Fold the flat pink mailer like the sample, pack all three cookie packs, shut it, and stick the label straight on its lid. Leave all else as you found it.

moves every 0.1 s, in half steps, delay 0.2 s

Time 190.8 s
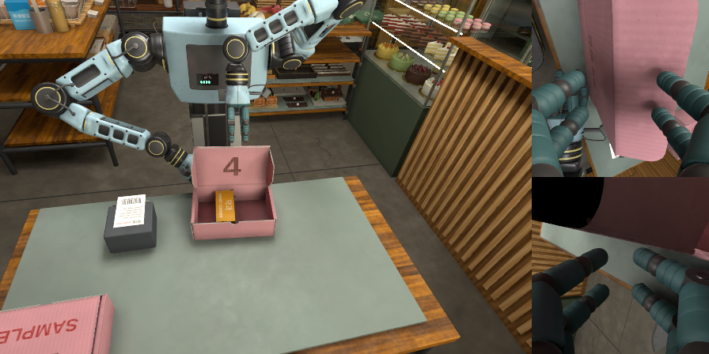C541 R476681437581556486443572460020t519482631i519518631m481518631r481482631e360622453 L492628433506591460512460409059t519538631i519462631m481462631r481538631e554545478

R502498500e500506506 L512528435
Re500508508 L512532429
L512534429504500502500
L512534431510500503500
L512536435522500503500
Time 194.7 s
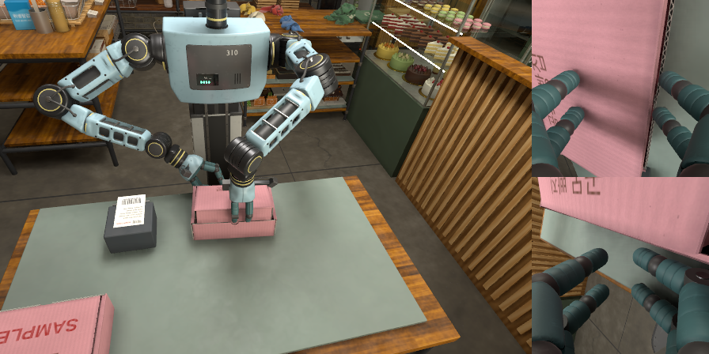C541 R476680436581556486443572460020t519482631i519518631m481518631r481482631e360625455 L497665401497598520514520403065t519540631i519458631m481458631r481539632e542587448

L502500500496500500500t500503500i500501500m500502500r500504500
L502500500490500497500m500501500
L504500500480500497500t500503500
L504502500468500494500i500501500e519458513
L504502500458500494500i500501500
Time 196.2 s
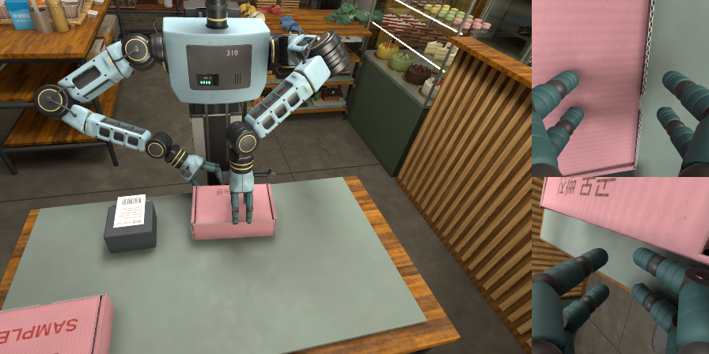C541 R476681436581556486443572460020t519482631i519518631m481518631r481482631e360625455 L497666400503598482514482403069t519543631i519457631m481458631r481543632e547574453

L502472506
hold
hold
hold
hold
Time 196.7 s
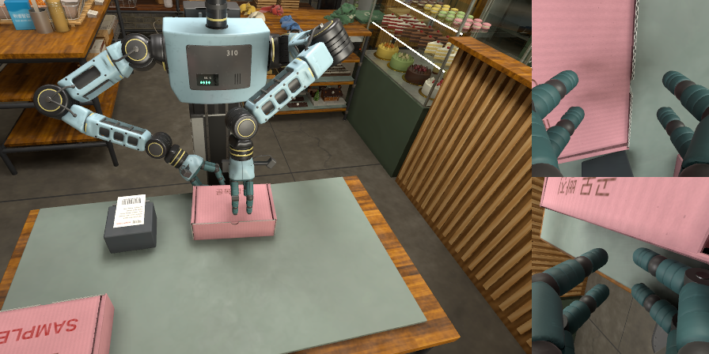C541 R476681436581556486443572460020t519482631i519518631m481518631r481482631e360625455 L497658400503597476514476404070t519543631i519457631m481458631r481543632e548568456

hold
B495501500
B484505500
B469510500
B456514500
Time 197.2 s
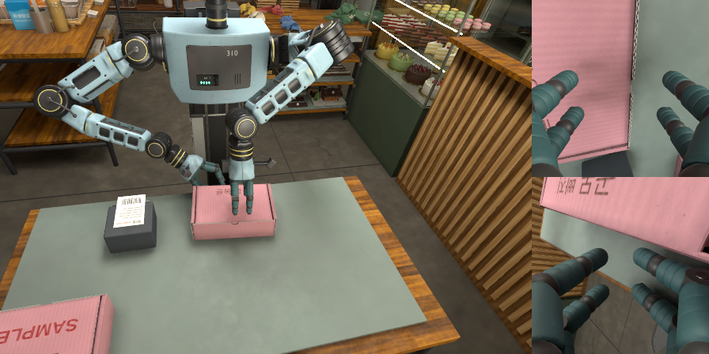C541 R476681437581556486443572460020t519482631i519518631m481518631r481482631e360625455 L497659401503597476514476404070t519543631i519457631m481458631r481543632e548568456

B448516500
L502496508 B447516499
B453514499
B464511500
B478507500
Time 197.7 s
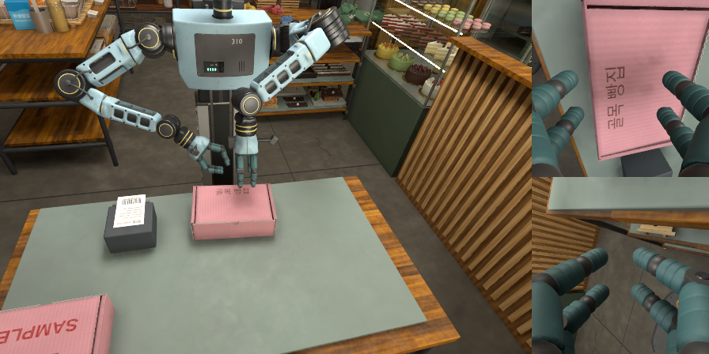C541 R478680464581556485443572460020t519482631i519518631m481518631r481482631e361625479 L499657428503597475513475404070t519543631i519457631m481458631r481543632e549568480

hold
hold
hold
hold
hold
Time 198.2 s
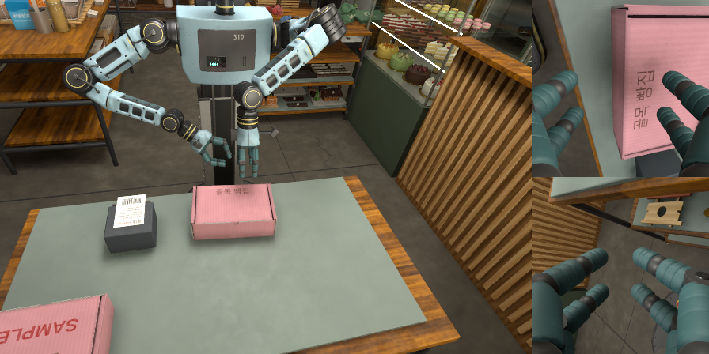C541 R478681471581556486443572460020t519482631i519518631m481518631r481482631e362625490 L499658434503597476513476404070t519543631i519457631m481458631r481543632e550568490

hold
hold
hold
R487490489502510498500t500496500i500504500m500504499r500496500 L510498495t500497500i500503500m500503500r500498500
R469478476506520496500t500484500i500516500m500516499r500484500e476486531 L521494489498500500500t500488500i500512500m500512500r500489500
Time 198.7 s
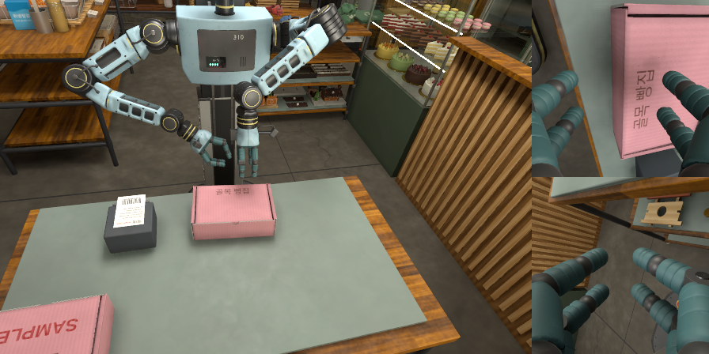C541 R478681471581556486443572460020t519482631i519518631m481518631r481482631e362625490 L499658435503597476513476404070t519543631i519457631m481458631r481543632e550568490

R444464457510536495500t500480500i500519500m500519500r500481500e461472550 L537490482496500500500
R427452442515548491500t500485500m500516500e455458560 L547488475t500488500i500512500m500512500r500489500
R414448429517552487500e455438556 L556486469496500500500t500488500i500512500m500512500r500488500
R410448425519550481500i500504500e461424544 L556488467496500500500t500488500i500512500m500512500r500488500
R423458436517540483500e470428530 L550488471t500487500i500513500m500512500r500487500
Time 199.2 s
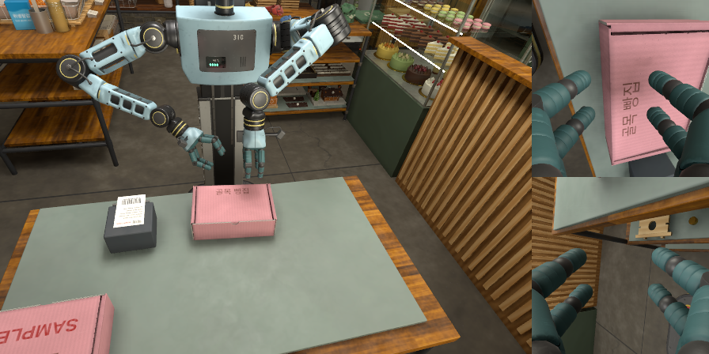C541 R468674463579555472439576478056t519463631i519535631m481536631r481464631e356621497 L505657431503597475513474404044t519530631i519469631m481470631r481532632e553568491

R439470448515532487500e481450525 L539492478496500500500t500494500i500511500r500488500
R452478459511528491500e489474525 L531492482t500495500i500506500m500506500r500493500
R452480461510530493500e490488533 L531492484496498498500t500497499i500503499m500503499r500497499
R439480448512542493500e489508553 L537490480496498498500t500498500i500502500m500503500r500497500
R418478433518554495500e490530576 L547488475494500500500t500499500r500498500
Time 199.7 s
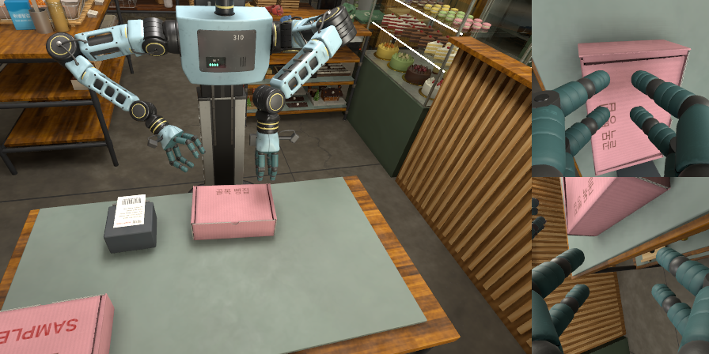C541 R453667450575551458445583503059t519462631i519538631m481538631r481462631e350607504 L514655425503596472513472405016t519516631i519484631m481483631r481517632e558569493

R402476422520566497500e499560588 L554488469494500500500i500501500
R396476420522572499500e513586583 L558486467e526520505
R400476420520578499500e529606562 L558486465496500500500e528528504
R404478423518582501500 L558486465494500500500e526526503
R414478427516576499500 L556488467e520520503
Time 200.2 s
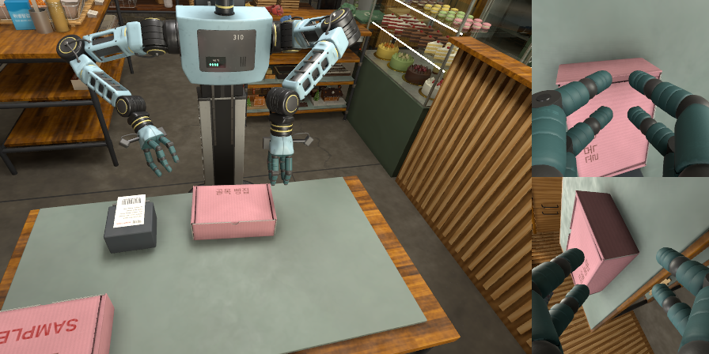C541 R435662434554556438456582536059t519462631i519538631m481538631r481462631e349614518 L524652418504595470514469406013t519514631i519485631m481485631r481515632e561571494

R424480434514566497500 L552488471494500498500
R441484449510548497500 L537492480
R458488466506532498500 L523494489
R477492483504518498500 L510496497
hold
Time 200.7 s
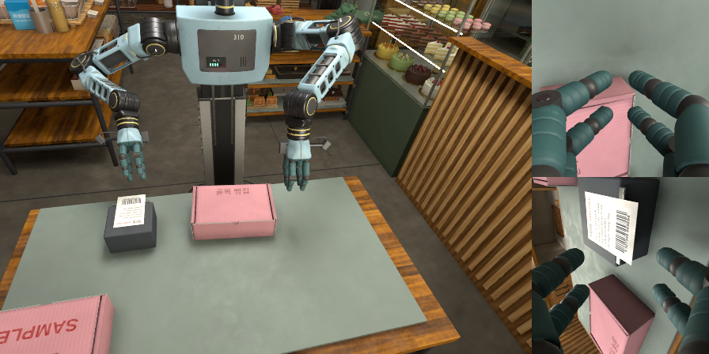C541 R417659420522564426481577561059t519462631i519538631m481538631r481462631e354628519 L534650412505594467513466407013t519514631i519485631m481485631r481515632e566575495

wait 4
R502498502
hold
hold
R502506502494500500500t500505500i500495500m500495500r500505500
R500516504490500497500
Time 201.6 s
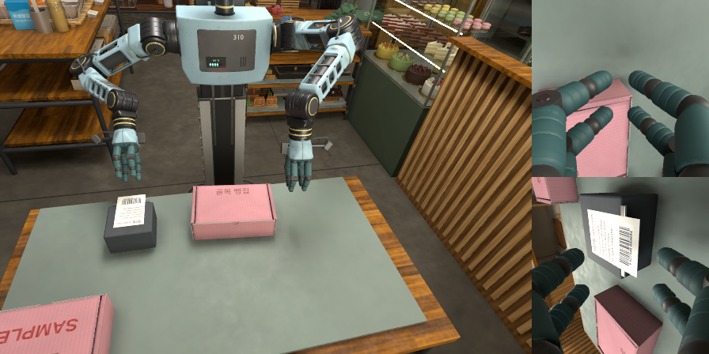C541 R415658418519565426485576563059t519462631i519538631m481538631r481462631e355629517 L535650411505594466513466407013t519514631i519485631m481485631r481515632e566575495

R500530504482500495500t500505500i500495500m500495500r500505500
R498538506476500495500t500505500i500495500m500495500r500505500e531550560
R498544508472500494500t500505500i500495500m500495500r500505500e575594588
R498548508472500494500t500505500i500495500m500495500r500505500e611614600
R502542502476500495500t500505500i500495500m500495500r500505500e614600582
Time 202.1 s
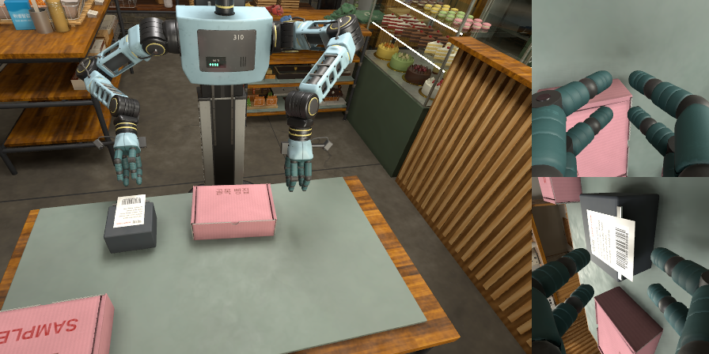C541 R415663418520558421486582556049t519468631i519533631m481533631r481467631e358634523 L535650411505594466513466407013t519514631i519485631m481485631r481515632e566575495

R504532494480500495500t500505500i500495500m500495500r500505500e589568549
R507518484t500505500i500495500m500495500r500505500e557542513
R507508474t500505500i500495500m500495500r500505500e537530488
R506502470t500505500i500495500m500495500r500505500e528524474
R508500470498500500500t500505500i500495500m500495500r500505500
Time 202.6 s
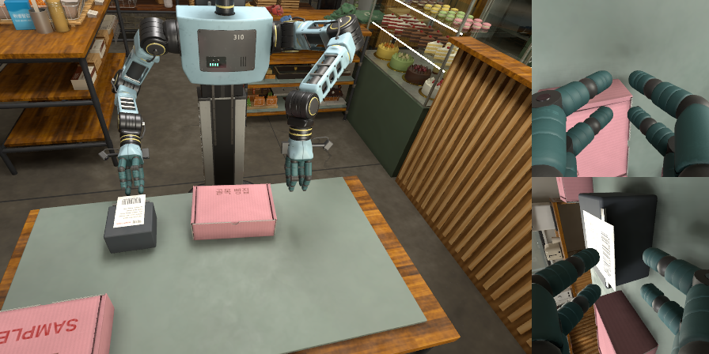C541 R415670417522543413489590542034t519476631i519526631m481526631r481474631e377651537 L535650411505594466513466407013t519514631i519485631m481485631r481515632e566575495

R507498474t500505500i500495500m500495500r500505500
R507498480t500505500i500495500m500495500r500505500e521516479
Rt500505500i500495500m500495500r500505500
Rt500505500i500495500m500495500r500505500
Rt500505500i500495500m500495500r500505500
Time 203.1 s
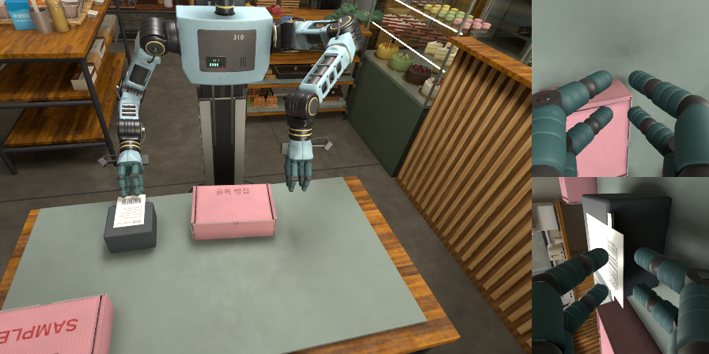C541 R417671411523542412490591541019t519483631i519519631m481519631r481481631e381655532 L535650411505594466513466407013t519514631i519485631m481485631r481515632e566575495

Rt500505500i500495500m500495500r500505500
Rt500505500i500495500m500495500r500505500
Rt500505500i500495500m500495500r500505500
Rt500505500i500495500m500495500r500505500
Ri500495500m500495500r500505500
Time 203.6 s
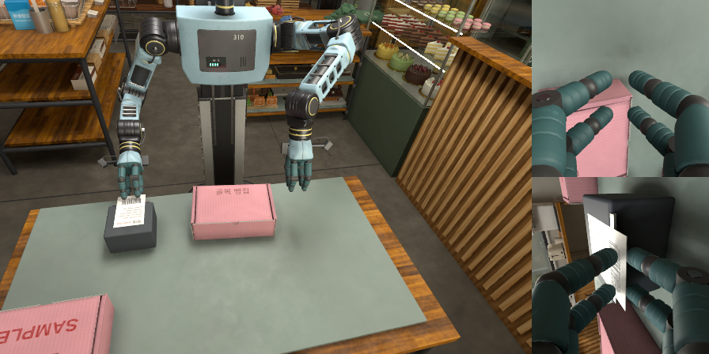C541 R417671410522542412490591541005t518491631i519512631m481512631r481488631e382656532 L535650411505594466513466407013t519514631i519485631m481485631r481515632e566575495

Rt500499500i500495500m500495500r500505500
R500498500t500503498i500496498m500497498r500503498
R502490498t500507497i500492496m500492496r500507496
R502478496t500511496i500489494m500488494r500511494e511508491
R502456492m500488494r500511494e509508482
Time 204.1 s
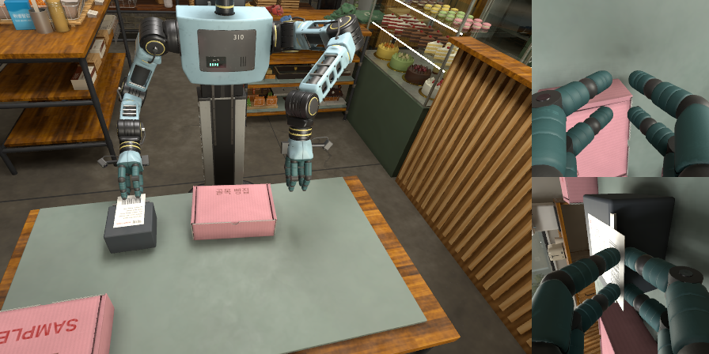C541 R417671410522542412490591541000t518493631i519508632m481508632r481493632e382656532 L535650411505594466513466407013t519514631i519485631m481485631r481515632e566575495

R505438488t500509496i500489495e504506470
R505424484t500508496m500490495e494502458
R505424482e493500452
R505438486e494498458
R505456490e496498470
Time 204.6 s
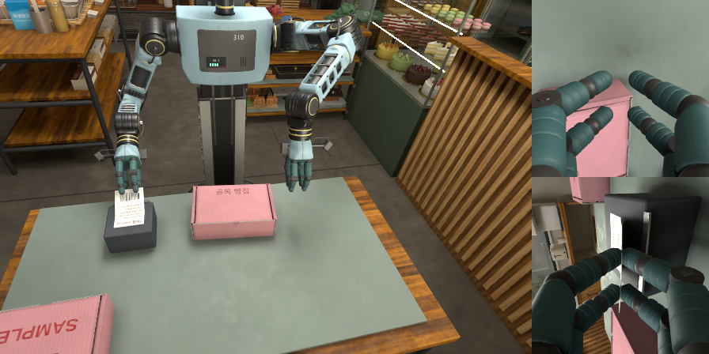C541 R418662408522542412490591541000t518496631i519507631m481506630r481494630e383657528 L535650411505594466513466407013t519514631i519485631m481485631r481515632e566575495

R502476496
hold
R500496502
hold
hold
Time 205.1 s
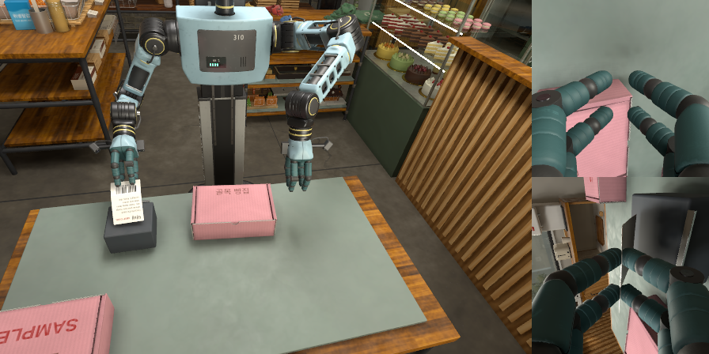C541 R418653406522542412490591541000t519496631i519507631m481506630r481494630e382657522 L535650411505594466513466407013t519514631i519485631m481485631r481515632e566575495

R512498503500492500500
R526498501500484500500 L498498502
R546498503500470500500
R558498501500462500500 L496498502
R568496502500454500500 L496500502
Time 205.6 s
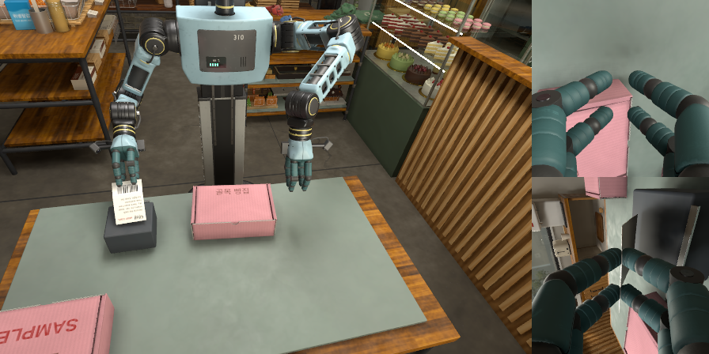C541 R420653406526542413488591541000t518496631i519507631m481506630r481494630e381656521 L535650411505594466513466407013t519514631i519485631m481485631r481515632e566575495

R572496502502452498500 L496500502
R572496502502450498500 L496500504
R572496502502450498500 L496498504
R572496502500450500500 L496498504
R572496502500452500500 L496498502
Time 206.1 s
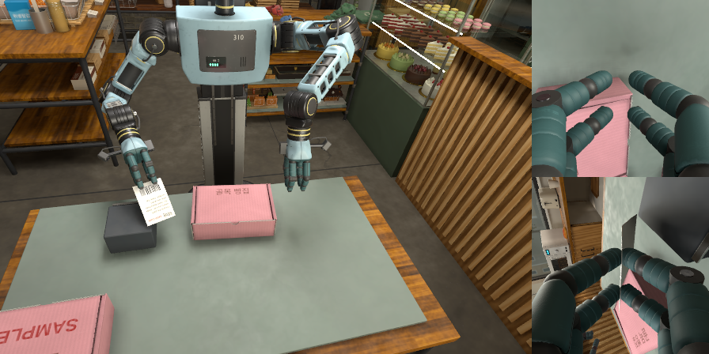C541 R434653406551543426476590536000t518496631i519507631m481506630r481494630e373650513 L534650411505594466513466407013t519514631i519485631m481485631r481515632e565575495

R572496500500452500500 L496498502500498500500
R574494500500450498500
R574494500500450498500 L496500502
R574494500500450498500 L496500504
R576494500500450498500 L496500504
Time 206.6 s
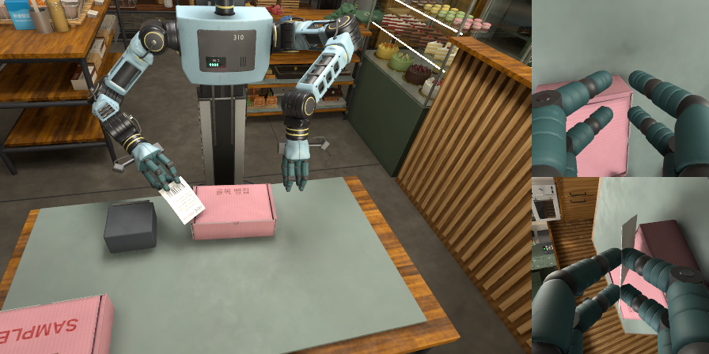C541 R450652406574543448465590526000t518496631i519507631m481506630r481494630e372644499 L533650411505594466514466407013t519514631i519485631m481485631r481515632e565575494

R576496500500450500500 L496498504
R576496500500452500500 L496498502
R576496500500452500500 L496498502
R576494500500452500500 L496498502
R574496500500452500500 L496500504
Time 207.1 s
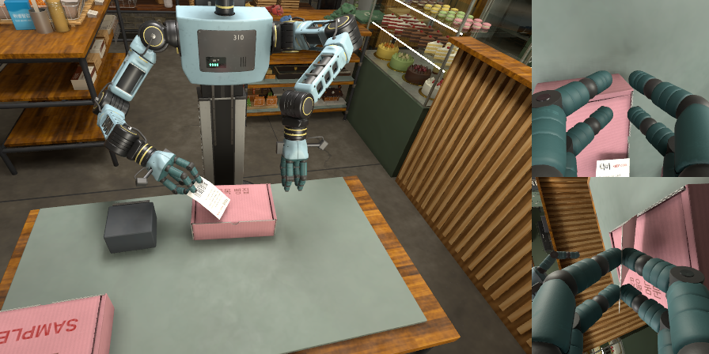C541 R466652406588543478459590512000t518496631i519507631m481506630r481494630e383644484 L532650411505594466514466407013t519514631i519485631m481485631r481515632e564575494

R568498502500456500500 L492500504
R558506501500462502500 L486504501
R532520502500474504500 L472510498
R508534500500486508500 L460516496
R488542499497496516500t500508495i500488494m500491496r500510495 L450520495
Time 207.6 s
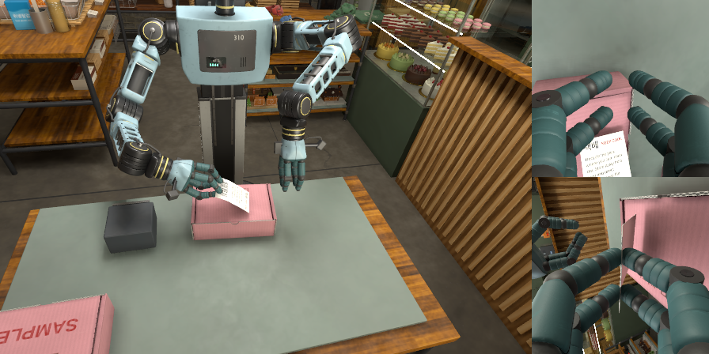C541 R481652406590543509457590498000t518496631i519507631m481506630r481494630e400639470 L530650411505594466514466407013t519514631i519485631m481485631r481515632e563575494

R482542499497498524500 L446522495
R484536501494500534500 L444522495
R488530501494500540500 L446520495
R492522502494500538500 L454518497
R494516502494500530500 L466514498
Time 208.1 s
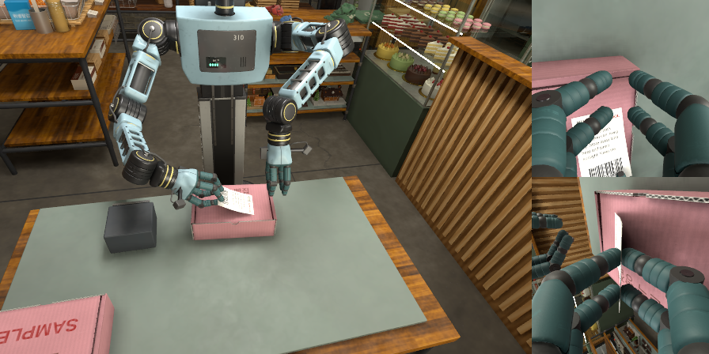C541 R481661406583554514447584494000t519495630i519507630m481506630r481494630e403636467 L520654409505594467514466407013t519514631i519485631m481485631r481515632e557577489

R496508502497500518500 L480508501
hold
R500498502500500504500
hold
R500498502
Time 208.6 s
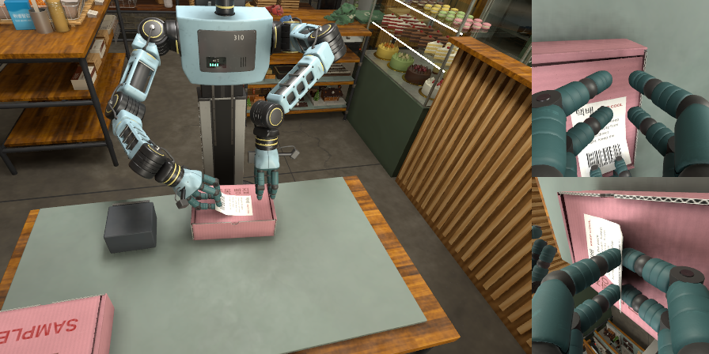C541 R479665405571569512431572492000t519495630i519507630m481506630r481494630e403633465 L514657409505594467514466407013t519514631i519485631m481485631r481515632e552579487

hold
L492502500
L474508497
L450518491
L425528486
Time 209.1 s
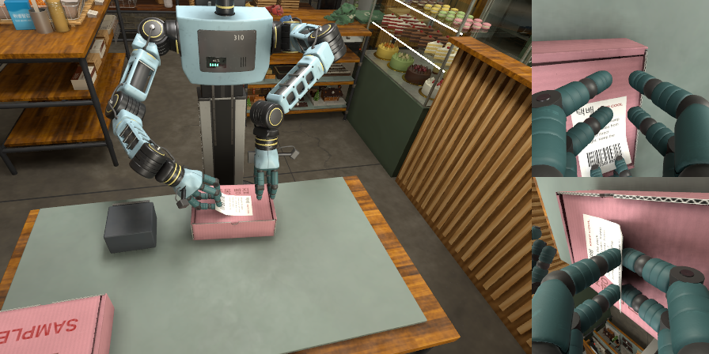C541 R479665405571570513431572492000t519495630i519507630m481506630r481494630e403633465 L513658409505594466514466407013t519514631i519485631m481485631r481515632e551579487

L421534488
L434536490
L460536496
L482534499
L494530502
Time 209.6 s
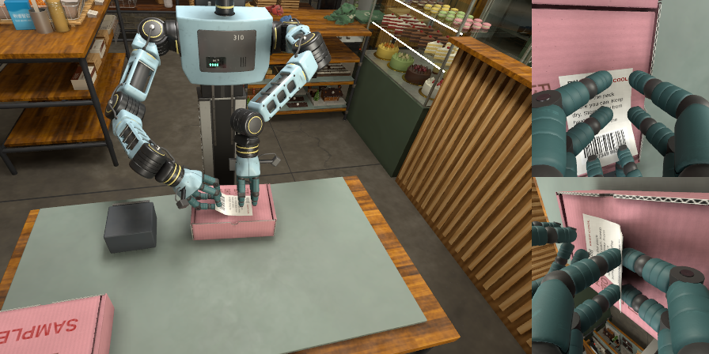C541 R479665405571570513431572492000t519495630i519507630m481506630r481494630e403633465 L500663406506594467514467407013t519514631i519485631m481485631r481515632e540585483

L500524504
L500522502m500497501
Lm500495502
Li500496502m500493503
hold
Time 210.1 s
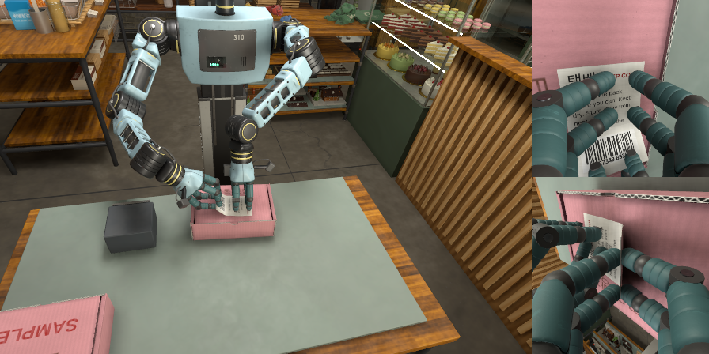C541 R480665406571570512431572492000t519495630i519507630m481506630r481494630e403633465 L497668406505594466514466407009t519514631i519489629m481491629r481515632e537589482

Li500494503m500491504
Li500493504m500490504
Rt500507497i500492496m500493497r500508497 Li500492504m500489505
R496494500t500502499i500497499m500498499r500503499 Li500491504m500488505
Rt500499500i500501500m500501500r500499500 Li500489505m500487505
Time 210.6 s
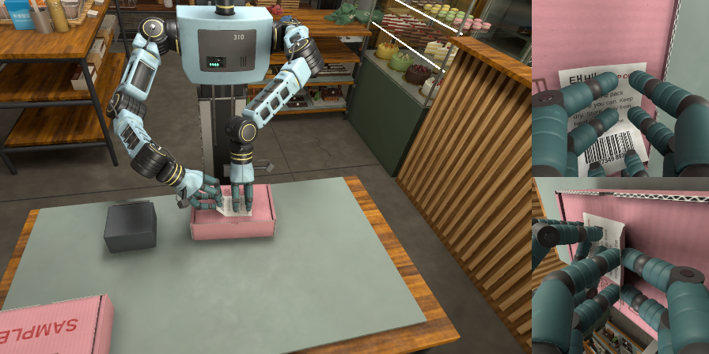C541 R480665406571570512431572492000t519495630i519507630m481506630r481494630e403633465 L497668406505594467514466407008t519514631i519490629m481491628r481515632e537589482

R492494500t500497500i500503500m500503500r500497500 L502518500i500488505m500486505
R492496498t500494500i500504500m500504500r500495500 Li500488505m500485505
R490494497500500502500t500489501i500509499m500510500r500489500 L502520500500502500500i500487505m500484505
R490492495500500506500t500490501i500509499m500509500r500491501 Li500486505m500483505
R484492495i500507498 Li500485505m500482506
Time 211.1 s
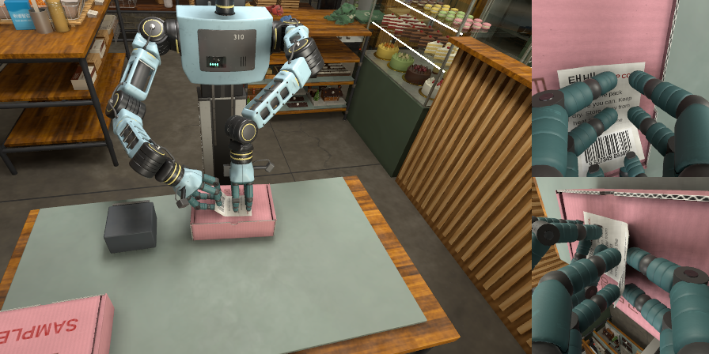C541 R479665406571570513431572491004t519492630i519512632m481510631r481491630e403633465 L497668406505594466514466407008t519514631i519490629m481490629r481515632e537589482

R474492493498502506500i500504497 L502522500i500484506m500481506
R466494492r500499500 Li500483506m500480506
R459492490i500501497
R449490489m500499500e480500505 Li500482505m500479505
R454492493i500497500 Li500481505m500478505
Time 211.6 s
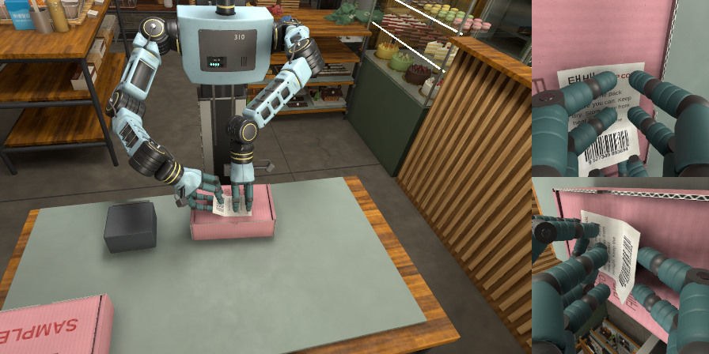C541 R478664406569572513429570491023t519482631i519521632m481519631r481482631e402632465 L497668406504594466514466407009t519514631i519490630m481490630r481515632e537589482

R464494494i500496501 Li500480505m500477505
R472494492 Li500479505
R482496495i500498501 Li500479505m500476505
Li500478505m500476505
Lm500475505
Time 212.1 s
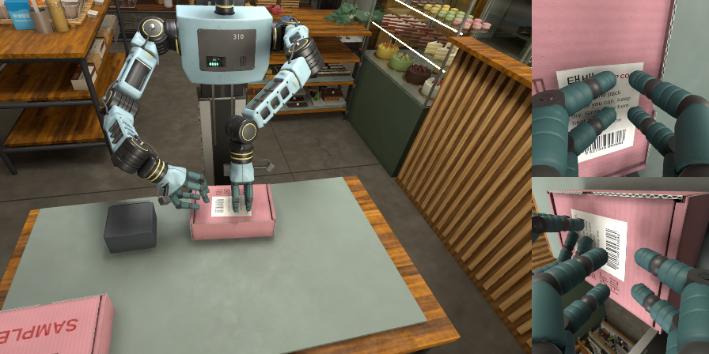C541 R468662404568572511428569491021t519482631i519519630m481518631r481482631e398632466 L497668405505594466514466407009t519514631i519489630m481489630r481515632e537589482

Li500477505m500474505
hold
Li500476505m500474505
Lm500473505
Li500475505
R502502496 Lm500472505
hold
Li500475505
Li500474505m500472505
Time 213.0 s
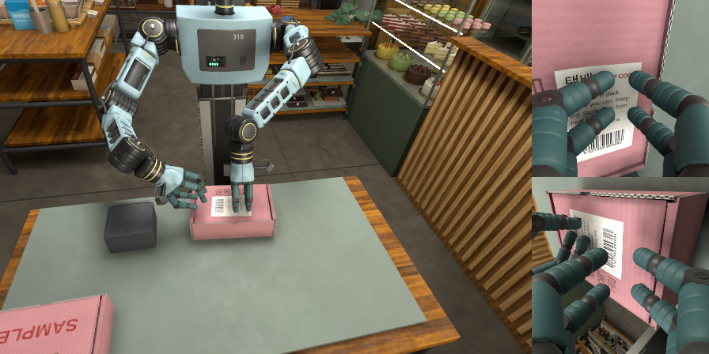C541 R467662404568572511428569491020t519482631i519518631m481518631r481482631e397632466 L497668405505594466514466407011t519514631i519487631m481487630r481515632e537589482

Li500474504m500472504
Lm500471504
L502526504i500474504
R496498498t500488500i500511500m500512500r500488500 L502524504
R486492497t500480500i500520500m500520500r500480500 L502520506i500474504
R468482496 L496516506
R452470493 L486512505
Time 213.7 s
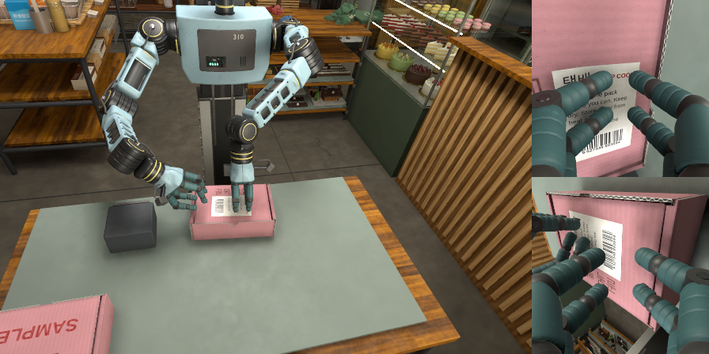C541 R466662403568572511428569491030t519476632i519523631m481522631r481477631e398632466 L497667405505594466514466407013t519514631i519486631m481485631r481515632e537589482

R440464493 L470510504m500473504
R432460492 L448510501
R430462492 L436512498i500480503m500477503
R432464492m500501500r500499500 L428516496i500484503m500481503
R444470491 L438506495m500484503
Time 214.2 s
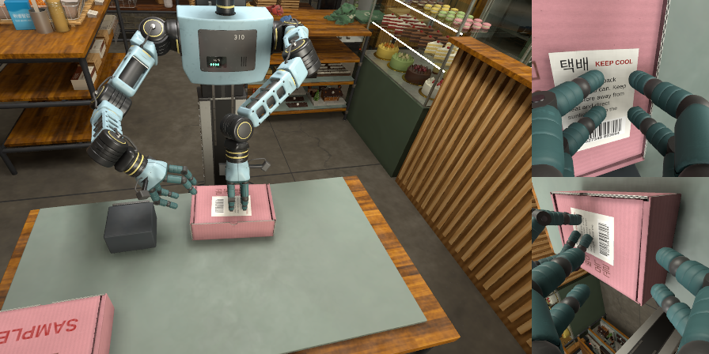C541 R456655402568572511428569491059t519463631i519538631m481537631r481463631e392629466 L493666404505594466513466407021t519514631i519478633m481478633r481515632e534590482

R462480494 L456488496i500488502m500486502
R480488497 L476476499i500490502
L492468500m500493501
R500496504500500500500 L500468504i500510498m500507499
L504478506i500517497m500517497
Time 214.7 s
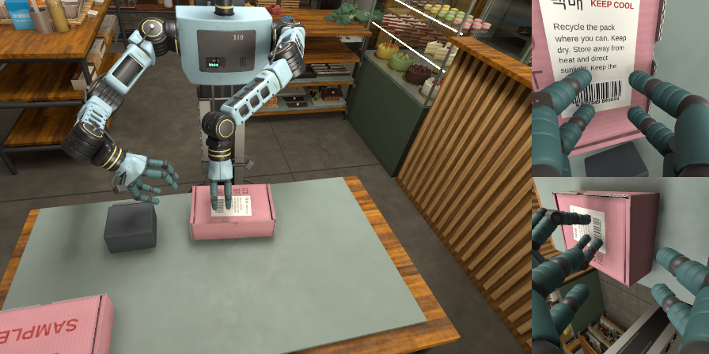C541 R446651400568572512428569491059t519462631i519538631m481538631r481462631e388626466 L483664403505594467513467407032t519514631i519466635m481465635r481515632e524592481

Li500518496m500518496
Lm500513497
R500500502 L502500502
Lm500504499
hold
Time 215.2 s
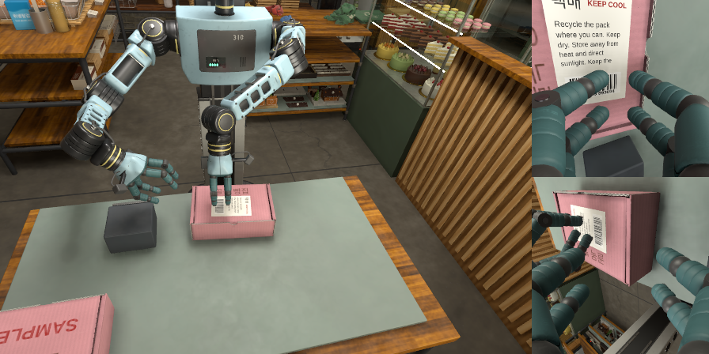C541 R446650400569572512429569492059t519462631i519538631m481538631r481462631e388625466 L483661403505594466513466407015t519514631i519483632m481483632r481515632e525590482

hold
R502498506 L504498504
R502498508
hold
hold
hold
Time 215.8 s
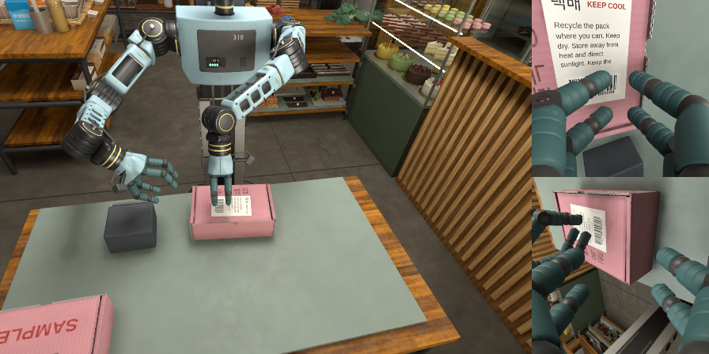C541 R446650400568572512428569491059t519462631i519538631m481538631r481462631e387626467 L483661403505594466513466407014t519514631i519485631m481485631r481515632e525589482

L520488507t500502500i500499500m500498500r500502500e522496501
L539476510t500514500i500487500m500486500r500514500e544484502
L569456516t500523500i500477500m500477500r500523500
L591444521
L607440526r500513499
L612446530
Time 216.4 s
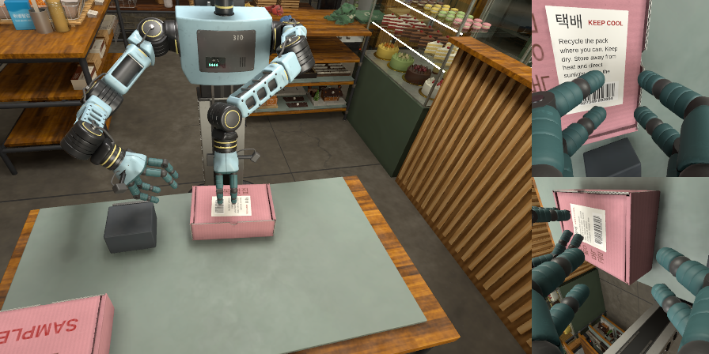C541 R446650401569572512429569491059t519462631i519538631m481538631r481462631e387626467 L488657404505594466513466407035t519526632i519475632m481475632r481525632e532586482

L616458535
L620470539
L624480543
L622486545
L604490540
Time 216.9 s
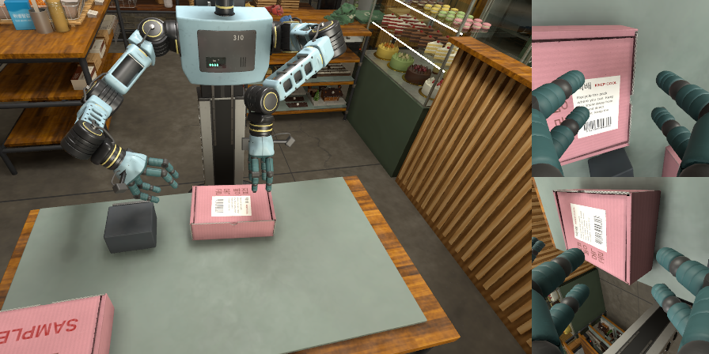C541 R446650401569572512429569491059t519462631i519538631m481538631r481462631e387626467 L512647410505594466513465407059t519538631i519462631m481463631r481538631e554576489

L578494530
L547496519
hold
hold
hold
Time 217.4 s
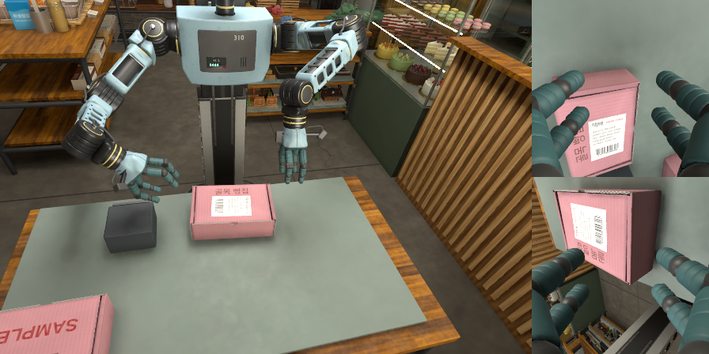C541 R446650401568572512429569491059t519462631i519538631m481538631r481462631e387626467 L532645417504594466513466407059t519538631i519462631m481463631r481538631e570574498

hold
hold
hold
hold
L500500502
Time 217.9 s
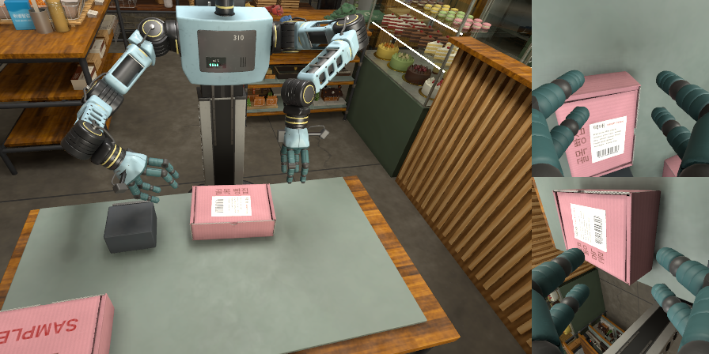C541 R446650401568572512429569491059t519462631i519538631m481538631r481462631e387626467 L532645417505594466513466407059t519538631i519462631m481463631r481538631e570574498

hold
hold
hold
hold
hold
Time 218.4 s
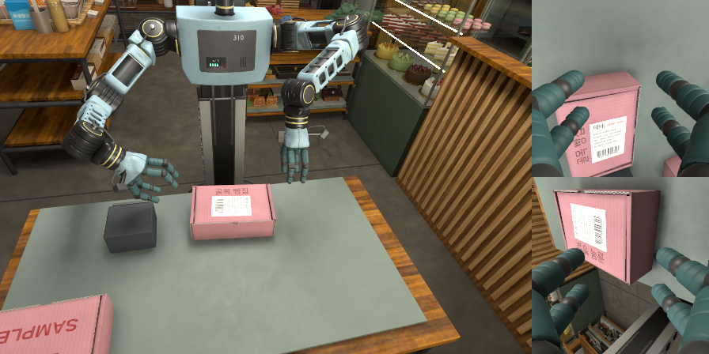C541 R446650401568572512428569491059t519462631i519538631m481538631r481462631e387626467 L532645417505594466513466407059t519538631i519462631m481463631r481538631e570574498

done
